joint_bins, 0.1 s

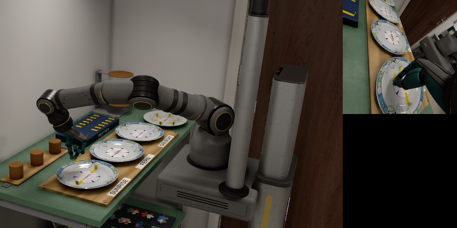R joints -49 65 -52 64 31 94 144, 492 141 62, 12 9 -99, -76 -63 -15, 0, tips 13 35 105, 14 45 106, 5 37 59. Torso joints 540. Base. Camera -238 1326 731, 30 -89 -34, -94 -34 8

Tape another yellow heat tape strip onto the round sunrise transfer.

129 133 129 123 134 129 137 0 128 128 128 128 128 128 128 128 128 128 128 128 128
